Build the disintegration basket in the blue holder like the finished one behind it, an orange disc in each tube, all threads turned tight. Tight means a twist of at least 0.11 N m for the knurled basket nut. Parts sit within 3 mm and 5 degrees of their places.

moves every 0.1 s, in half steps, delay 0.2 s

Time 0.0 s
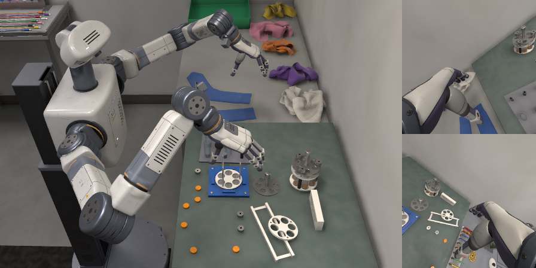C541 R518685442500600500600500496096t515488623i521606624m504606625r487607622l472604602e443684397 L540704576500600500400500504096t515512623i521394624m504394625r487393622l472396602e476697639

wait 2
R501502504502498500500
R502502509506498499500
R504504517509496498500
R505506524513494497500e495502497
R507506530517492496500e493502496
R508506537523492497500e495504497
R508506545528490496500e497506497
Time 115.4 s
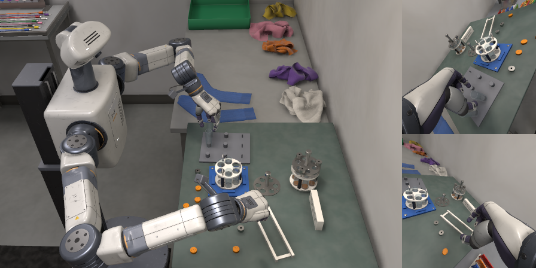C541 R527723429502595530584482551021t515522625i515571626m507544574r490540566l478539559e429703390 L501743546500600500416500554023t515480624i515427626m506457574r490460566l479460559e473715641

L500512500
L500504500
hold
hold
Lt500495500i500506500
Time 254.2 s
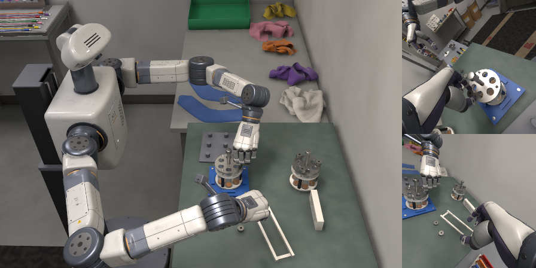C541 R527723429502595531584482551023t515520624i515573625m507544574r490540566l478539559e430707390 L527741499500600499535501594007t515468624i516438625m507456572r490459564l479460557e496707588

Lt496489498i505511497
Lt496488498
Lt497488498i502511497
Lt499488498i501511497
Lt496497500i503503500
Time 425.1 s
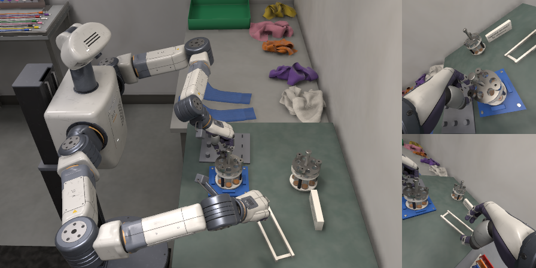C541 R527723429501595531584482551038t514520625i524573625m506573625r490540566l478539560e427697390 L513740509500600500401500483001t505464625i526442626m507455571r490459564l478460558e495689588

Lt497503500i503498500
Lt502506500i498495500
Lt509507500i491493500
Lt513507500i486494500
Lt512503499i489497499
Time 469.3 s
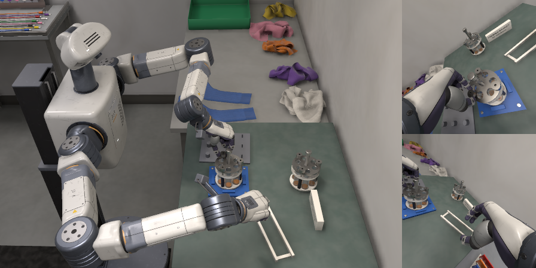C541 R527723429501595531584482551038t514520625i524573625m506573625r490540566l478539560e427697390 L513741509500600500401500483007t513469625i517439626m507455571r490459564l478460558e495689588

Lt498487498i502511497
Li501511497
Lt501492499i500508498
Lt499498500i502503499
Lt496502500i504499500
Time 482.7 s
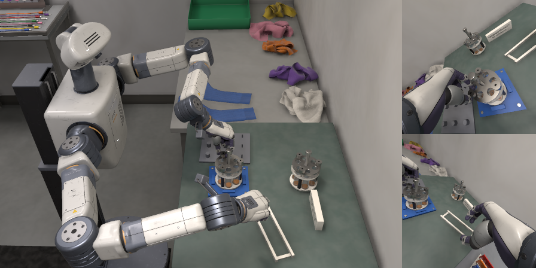C541 R527723429501595531584482551038t514520625i524573625m506573625r490540566l478539560e427697390 L513741509500600500401500483002t504464626i527441626m507455571r490459564l479460558e495689588

Lt507507500i492493500
Lt513508500i487493500
Lt513505500i488495500
Lt508499499i493501499
Lt504493499i499507499
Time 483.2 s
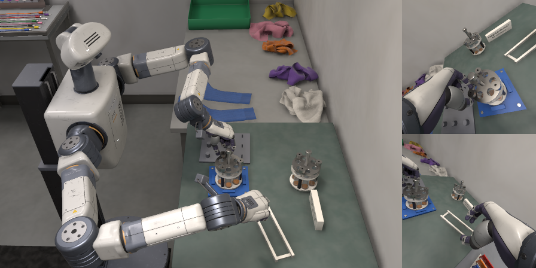C541 R527723429501595531584482551038t514520625i524573625m506573625r490540566l478539560e427697390 L513741509500600500401500483011t510470625i519434626m507455571r490459564l479460558e495689588

Lt501489498i501511498
Lt499489498i501510498
Li501509498
Lt499490498
Lt499490498i503509498
Lt498489498
Lt497489497i504509497
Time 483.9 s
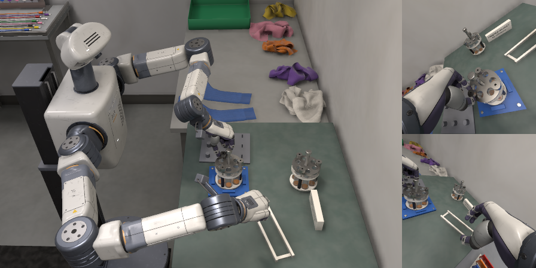C541 R527723429501595531584482551038t514520625i524573625m506573625r490540566l478539560e427697390 L513741509500600500401500483007t514468625i515438625m507455571r490459564l479460558e495689588

Lt497488497
Li503510497
hold
Lt501490498i501508498
Lt499495499i502503499
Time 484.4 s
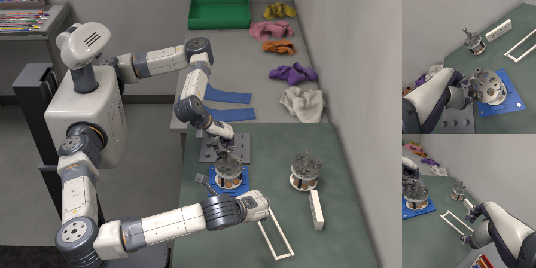C541 R527723429501595531584482551038t514520625i524573625m506573625r490540566l478539560e427697390 L513741509500600500401500483005t510467625i521439625m507455571r490459564l479460558e495689588

Lt495500500i503498500
Lt494502500i503496500
Lt498503499i500496500
Lt503504500i496496500
Lt507503500i493497500
Lt508503500i493498500
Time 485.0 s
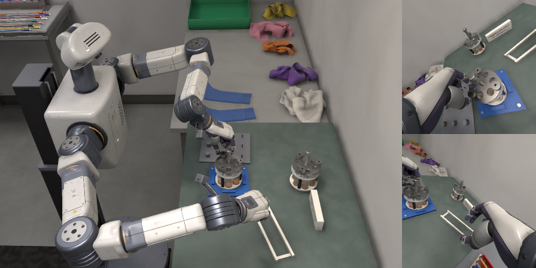C541 R527723429501595531584482551038t514520625i524573625m506573625r490540566l478539560e427697390 L513741509500600500401500483009t505469625i524435625m507455571r490459564l479460558e495689588

Lt499500500i500501500
Lt503501499i498500500m499501503r500501501l500500501
Lt503501499i497500500
Lt504494499i496501500r500501502l500501501
Lt502494500i499504500m500500501
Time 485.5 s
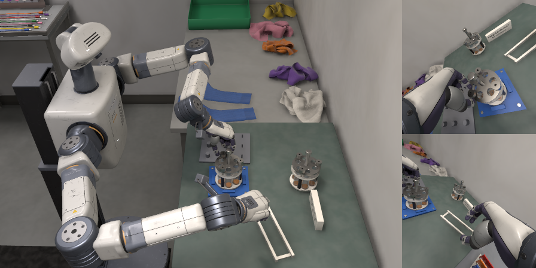C541 R527723429501595531584482551038t514520625i524573625m506573625r490540566l478539560e427697390 L513741509500600500401500483012t511471625i519434625m507456571r491459565l479460558e495689588

Lt501495500i500505500
Lt501502500i501505500
Lt501496499i500503499
Lt502484495i502514495m500500498r499500498l501500499
Lt503472490i504523490m500500497r500500497l501500497
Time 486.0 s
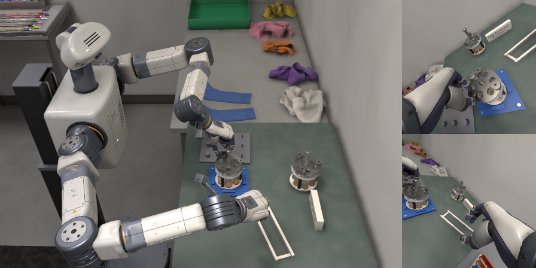C541 R527723429501595531584482551038t514520625i524573625m506573625r490540566l478539560e427697390 L513741509500600500401500483008t515469625i515436626m506456574r491460566l478461559e495689588

Lt504467486i505528487m500500497r500500497
Lt504469487m500500497r500500497l501500497
Lm500500497r500500497
Lm500500497r500500497l500500498
Lm500500497r500500497l500500498
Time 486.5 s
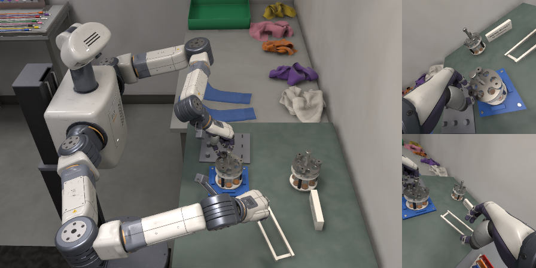C541 R527723429501595531584482551038t514520625i524573625m506573625r490540566l478539560e427697390 L513741509500600500401500483003t514466624i517439625m506456571r490460563l479461556e495689588

hold
Lm500500497r500499497l500499498
L500500500
Lm500500497
Lm500499498r499499499l500499499
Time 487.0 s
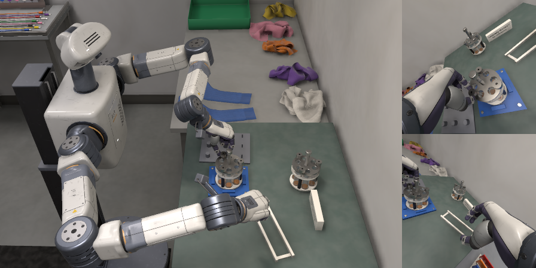C541 R527723429501595531584482551038t514520625i524573625m506573625r490540566l478539560e427697390 L513741509500600500401500483003t514466624i517439625m506456566r491460558l479460553e495689588

hold
hold
Lm500500499r500499499l500499499
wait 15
L500500500500502500500
L500500500500504500500
L500500500500508500500
L500500498500510500500
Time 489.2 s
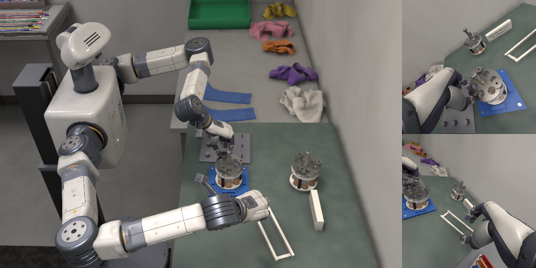C541 R527723429501595531584482551038t514520625i524573625m506573625r490540566l478539560e427697390 L513741509500600500401500484003t514465624i517439625m506455562r490458556l478458551e495689588

L500500498500510500500
L500500498500508500500
L500500498500508502500
L500500498500508502500
L500500500500510500500
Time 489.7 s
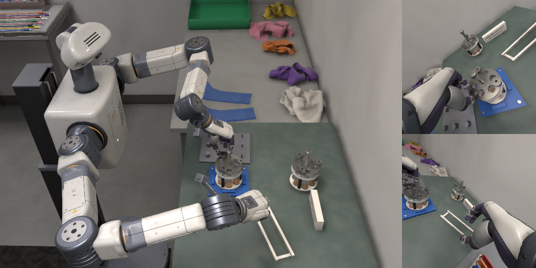C541 R527723429501595531584482551038t514520625i524573625m506573625r490540566l478539560e427697390 L513741509500600500400500491003t515465624i517439625m506455562r490458556l478458551e494689590

L500502500500508500500
L500502498500506500500
L500500498500504500500
L500500498500504500500
L500500498500504500500
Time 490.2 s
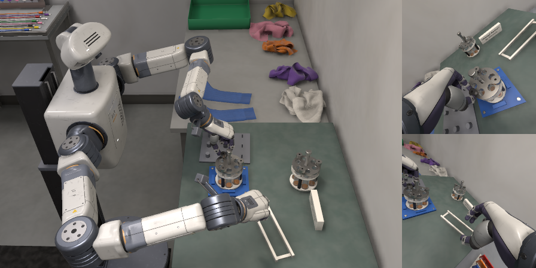C541 R527723429501595531584482551038t514520625i524573625m506573625r490540566l478539560e427697390 L513741510500600500400500497003t516465624i517439625m506455562r490458556l478458551e494689592

Lt502472487r500499499
L500500498500504500500
hold
L500502498500504500500
hold
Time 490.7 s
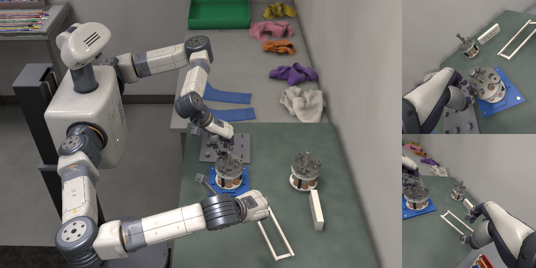C541 R527723429501595531584482551038t514520625i524573625m506573625r490540566l478539560e427697390 L513741510500600500400500499003t516465624i517439625m506455562r490457556l478458551e494689592

L500502498500504500500
hold
L500500498500504500500t501472487
hold
L500500498500500500500
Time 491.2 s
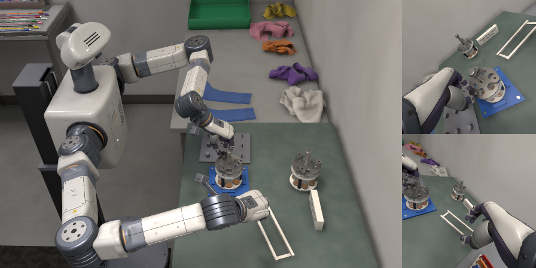C541 R527723429501595531584482551038t514520625i524573625m506573625r490540566l478539560e427697390 L513741510501600500400501501003t516465624i517439625m506455562r490457556l478458551e494690593

hold
hold
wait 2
Lt500477490i503524490
Lt500490497i501510497
Lt500501500i499499500
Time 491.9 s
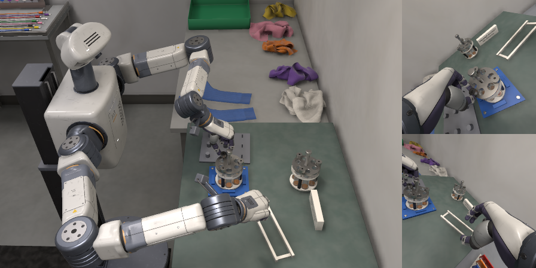C541 R527723429501595531584482551038t514520625i524573625m506573625r490540566l478539560e427697390 L513741510501600500400501502003t515465624i517439625m506455562r490457556l478458551e494690593

Lt501503500i498498500
Lt501504500i499496500
L500500500t502513500i499489500m500501504r500501504l500501503
Lt502514500i498488500m500501506r500501503
Lt501509500i499494500m500499507r500502507l501502506
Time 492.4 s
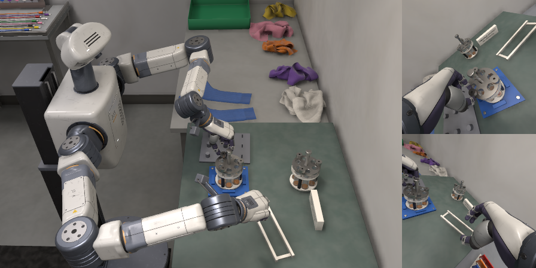C541 R527723429501595531584482551038t514520625i524573625m506573625r490540566l478539560e427697390 L513741509501600500400501502008t514468624i517436625m506455562r490457556l478458551e494690593

Lt500502500i499500500m500500506r500501504l500501503
Lm500500505l500500503
Lm500501504r500500502l500500502
Lm500500502
Lm500500501r500500502
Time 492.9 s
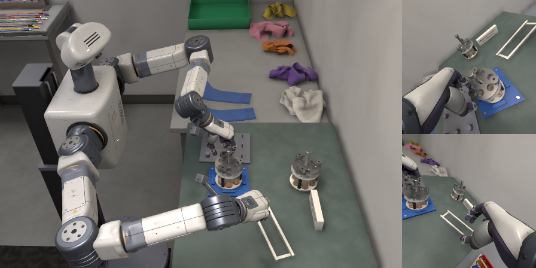C541 R527723429501595531584482551038t514520625i524573625m506573625r490540566l478539560e427697390 L513741509501600500400501502023t515480624i515427625m506456572r490459562l478460556e494690593

Lm500500501r500500502l501500501
hold
hold
Ll500501501
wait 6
L500500500500496500500
L500500500500494500500
L500500500500492500500
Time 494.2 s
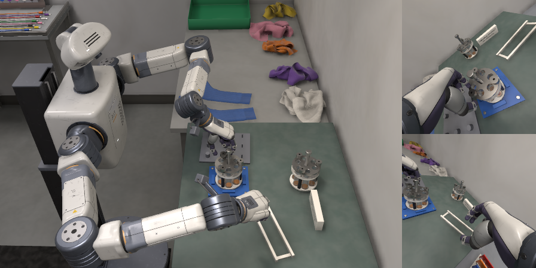C541 R527723429501595531584482551038t514520625i524573625m506573625r490540566l478539560e427697390 L513741509501600500400501501022t515479624i515427625m506457574r490459566l479461559e494690593

L500500500500492500500
L500500500500490500500
L500500500500490500500
L498500500500492500500
L500500500500492500500
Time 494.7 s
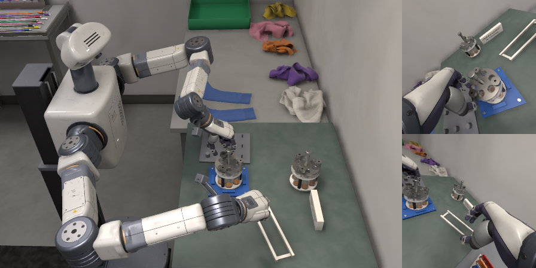C541 R527723429501595531584482551038t514520625i524573625m506573625r490540566l478539560e427697390 L513741509501600500400501494022t515479624i515427625m506457574r490459566l479461559e494690592

L500500500500492500500
L500500500500492500500
L500500500500492500500
L500500500500492500500
hold
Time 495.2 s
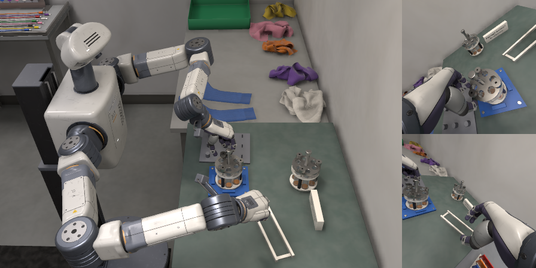C541 R527723429501595531584482551038t514520625i524573625m506573625r490540566l478539560e427697390 L513741509501600500401501487022t515479624i515427625m506457574r490459566l479461559e495690590

L500500498500498500500
hold
L500500500
hold
L500498500
L500494500
L500488500
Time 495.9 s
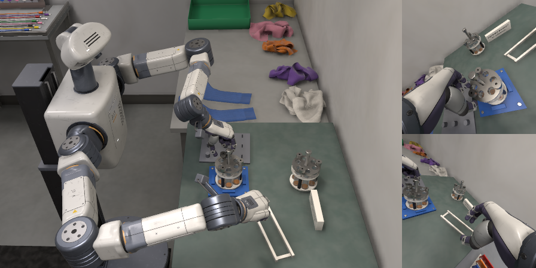C541 R527723429501595531584482551038t514520625i524573625m506573625r490540566l478539560e427697390 L513741509500600500401501484022t515479624i515427625m506457574r490459566l479461559e495690588

L500486500
L500488500
L500494500
hold
hold
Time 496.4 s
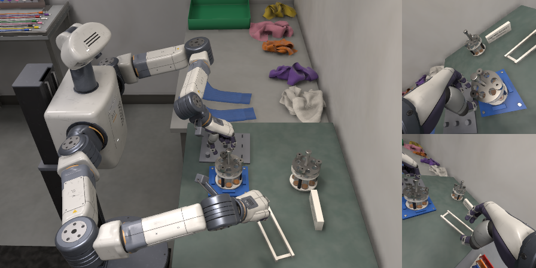C541 R527723429501595531584482551038t514520625i524573625m506573625r490540566l478539560e427697390 L513738509501600500401501484022t515479624i515427625m506457574r490459566l479461559e494689589

hold
Lt500503501i500495501m500500504
Lt500513502i501488502m499495523
Lt500524501i503476501m498472544
Lt500528498i506476499m498452543
Lt500521497i506481497m498446526
Li506490497m503466507
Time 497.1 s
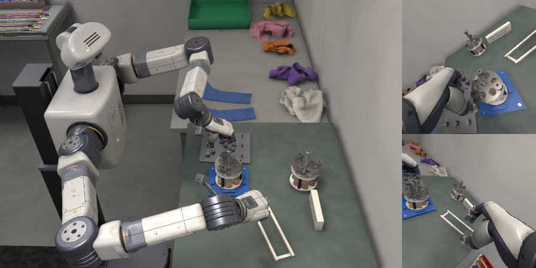C541 R527723429501595531584482551038t514520625i524573625m506573625r490540566l478539560e427697390 L513738509501600500401501484044t515492626i516414628m505451600r490459566l479461559e494688588

Lm502481501
Lm502492500
L500500500500498500500t500495501i500504500m501507500
L500500500500492500500t500488502i500510500m500511500
L500500500500484500500t500484501m500511499e496478483
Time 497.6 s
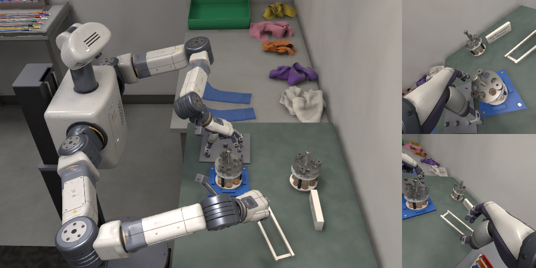C541 R527723429501595531584482551038t514520625i524573625m506573625r490540566l478539560e427697390 L513738509501600500401501484096t515512623i524398625m506395626r490459566l479461559e494688588

L500500500500476500500t500487500m500511499e493464478
L500498498500472500500t500490500i500507499m500512500e490456473
L500500498500472500500t500488500i500511500m500512501e490462471
L500500498500472500500t500487500i500511500m500512500
L500500498500472500500i500511500m500512500e492476472
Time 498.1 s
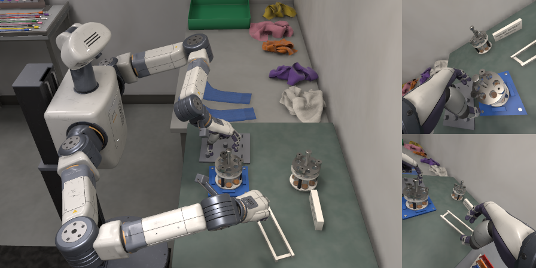C541 R527723429501595531584482551038t514520625i524573625m506573625r490540566l478539560e427697390 L513738509500600500405500470068t515494624i524410626m506413625r490459566l479461559e493683584

L500500500500472500500t500491500i500512500m500511500e490474471
L500498500500472500500t500492500i500511500m500505500e490476471
L500500500500472500500t500497500i500506500m500504500e492482473
L500500498500472500500t500496500i500503500
L500500498500472500500t500497499i500503499m500503499
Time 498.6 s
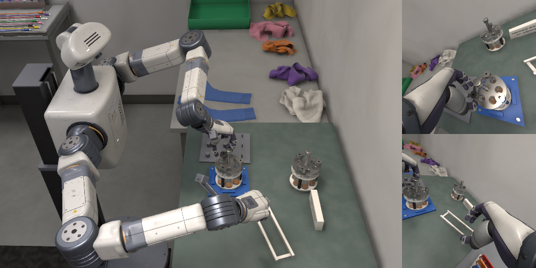C541 R527723429501595531584482551038t514520625i524573625m506573625r490540566l478539560e427697390 L513738509500600500415500448034t515478625i524429626m506430626r490459566l479461559e491677578

L500502498500472500500t500498500i500501500m500501500e503518478
L500500498500472500500e506528481
L500500500500472500500
L500500500500472500500
L500500500500472500500
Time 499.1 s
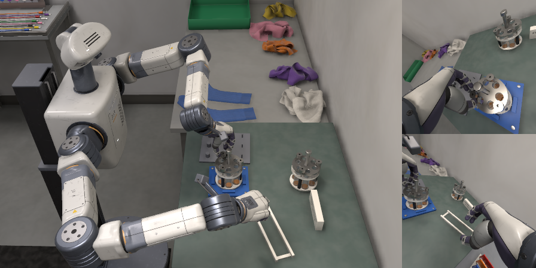C541 R527723429501595531584482551038t514520625i524573625m506573625r490540566l478539560e427697390 L513738509500600500430500429028t515475624i524432625m506432625r490459566l479461559e491678572

L500500498500472500500
L500502498500478500500
L500502498500484500500
L500504500
L500506502
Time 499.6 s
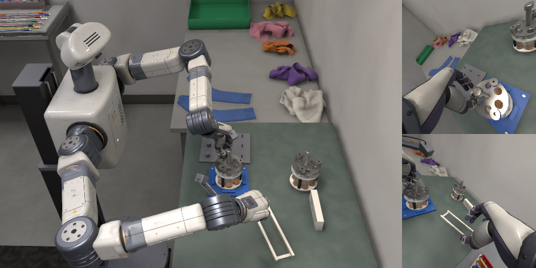C541 R527723429501595531584482551038t514520625i524573625m506573625r490540566l478539560e427697390 L513738508500600500448500415028t515475625i524432626m506432625r490459566l479461559e491681568

L500508502
L500508500
L500508500
L500508500
hold
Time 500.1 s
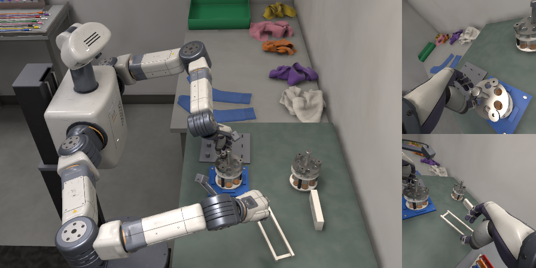C541 R527723429501595531584482551038t514520625i524573625m506573625r490540566l478539560e427697390 L513740509500600500451500413028t515475625i524432626m506432625r490459566l479461559e491682567

L500502500
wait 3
Lt500495500i500506500m500505500
hold
Lt500495500i500506500m500505500
Lt500495500i500506500m500506500
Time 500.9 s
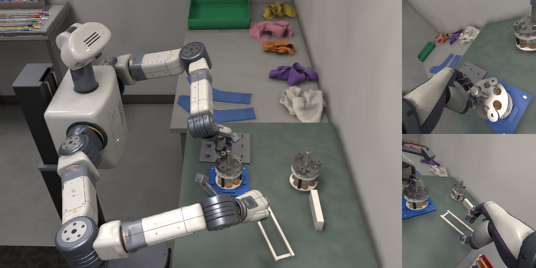C541 R527723429501595531584482551038t514520625i524573625m506573625r490540566l478539560e427697390 L513741509500600500451500413026t515474625i524433626m506433626r490459566l479461559e492683567

Lt500500499i500506500m500505500
Lt500501500i500506500m500506500
Lt500494499i499503499m500502499
Lt501484496i499505497m500505497r500500498l500499498
Lt502476492i498508496m500507495r500500497l501500497
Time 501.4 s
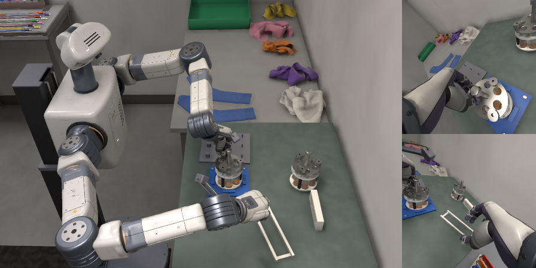C541 R527723429501595531584482551038t514520625i524573625m506573625r490540566l478539560e427697390 L513741509500600500451500413015t515471625i524441626m506441626r490459566l479461559e492683567

Lt502476491i498510496m500509495l501499497
Lt502478492i498512496m499510495r500500497l501499497
Lt502479493r500500497
Ll500500498
Lm500509496r500500497l500500498
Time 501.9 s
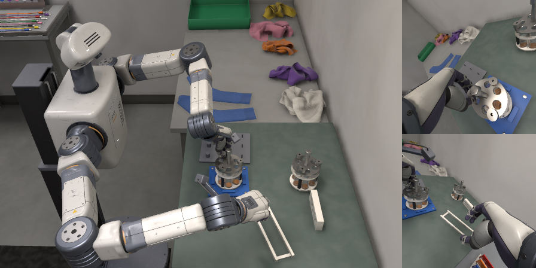C541 R527723429501595531584482551038t514520625i524573625m506573625r490540566l478539560e427697390 L513741508500600500451500413012t516467624i524441626m506441625r490459562l479460556e492683567

hold
Lr500499497l500499498
hold
hold
L500500500500512500500r499499499l500499499
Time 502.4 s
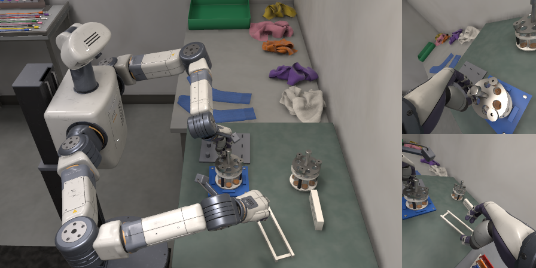C541 R527723429501595531584482551038t514520625i524573625m506573625r490540566l478539560e427697390 L513741508500600500451500413011t516467624i525442626m506441625r490459558l479459553e492683567

L500500500500522500500
L502500500500528500500
L502500500500530500500
L502500500500530500500
L502500498500530500500t499479492m500507497r500499499
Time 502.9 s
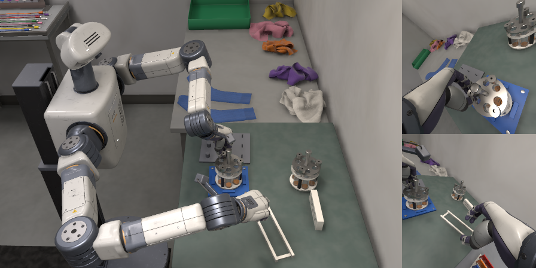C541 R527723429501595531584482551038t514520625i524573625m506573625r490540566l478539560e427697390 L513741509500600500439500421011t517467624i525441626m506442625r490458557l478458551e492682569

L502500498500530500500e496478518
L500500498500530502500t497478492e490462516
L500500500500530500500
L500500500500528500500
L500502500500520500500t495479492i497513495
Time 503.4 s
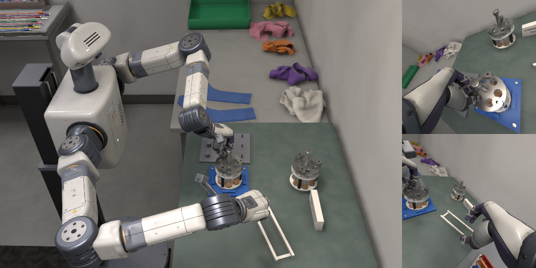C541 R527723429501595531584482551038t514520625i524573625m506573625r490540566l478539560e427697390 L513741509500600500421500438011t519467624i524441626m506443624r490457556l478458551e491678574

hold
L500500498
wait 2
Lt494479492m500506497
L500500500500504500500
L500500500500512500500
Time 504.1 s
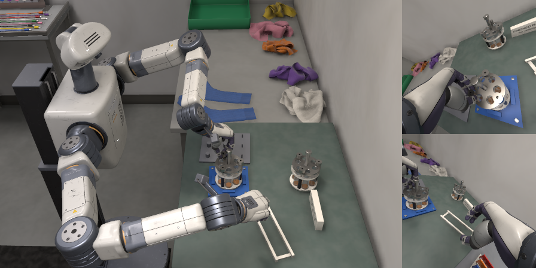C541 R527723429501595531584482551038t514520625i524573625m506573625r490540566l478539560e427697390 L513741509500600500415500447011t519468624i524441626m506442625r490457556l478458551e491676576

L500500500500522500500
L500500500500518500500t493479492
hold
hold
L500500500500514500500
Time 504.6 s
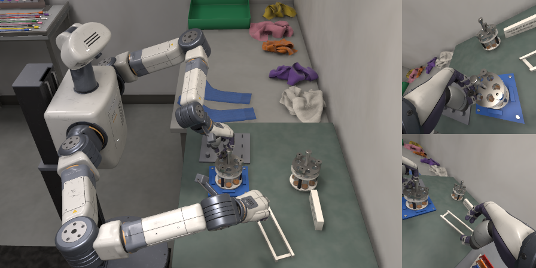C541 R527723429501595531584482551038t514520625i524573625m506573625r490540566l478539560e427697390 L513741509500600500410500456011t518467624i524441626m506442625r490457556l478458551e491676579

L500500500500524500500
L500500500500520500500
Lt492479492
hold
hold
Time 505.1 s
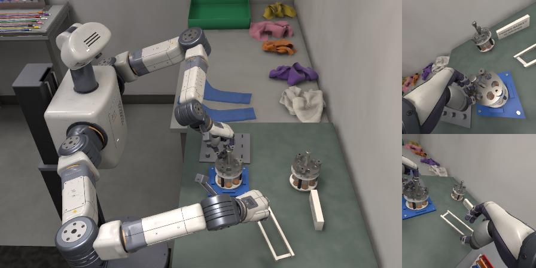C541 R527723429501595531584482551038t514520625i524573625m506573625r490540566l478539560e427697390 L513741509500600500406500466012t518467624i524441626m506442625r490457556l478458551e491676581

Lt496489497i499507498m500504499
Lt501500500i500499500m500501500
L500500500t501502500i500498500m500498500
Lt500504500i500496500m500496500
Lt498510499i500489499m500489499r500501502l500501501
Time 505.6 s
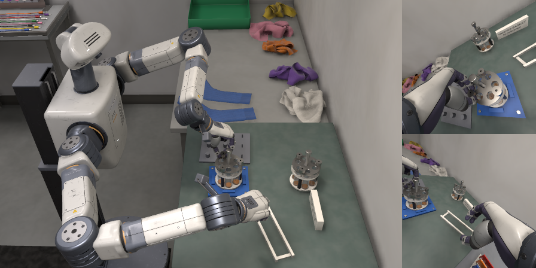C541 R527723429501595531584482551038t514520625i524573625m506573625r490540566l478539560e427697390 L513741509500600500406500466014t518469625i524440626m505441625r490457556l478458551e491676581

Lt497514499i500485499m500484499r500503503l501502505
Lt498509500i500489500m501488500r500502506l500501503
Lm501495501r500501504l501502503
Lt499500500l501502503
Lr500500502
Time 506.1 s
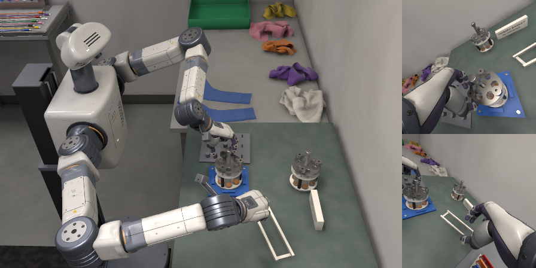C541 R527723429501595531584482551038t514520625i524573625m506573625r490540566l478539560e427697390 L513741509500600500406500466043t516482624i524424626m506425625r490460561l478460555e491676582

Lr500500502l500500502
L500498500r500500502l500500502
L502488502498502500500r500500502
L503468505498508500500r500500502l500500501e494480519
L506452520494518499500r500500502l500499501e489472547
L513442544493528496500
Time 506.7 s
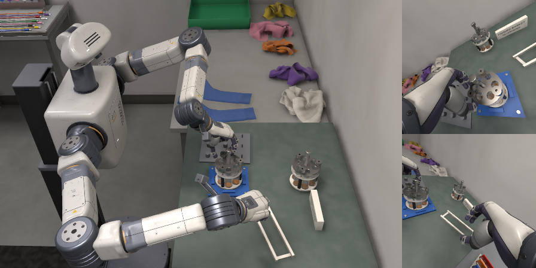C541 R527723429501595531584482551038t514520625i524573625m506573625r490540566l478539560e427697390 L513740509500600500406500467042t515481624i524424626m506425626r490460564l479462559e491676582

L519446568489534495500
L526454584489538495500
L528464591489538495500
L530474591489538493500e455526642
L530478593487538493500e444534639
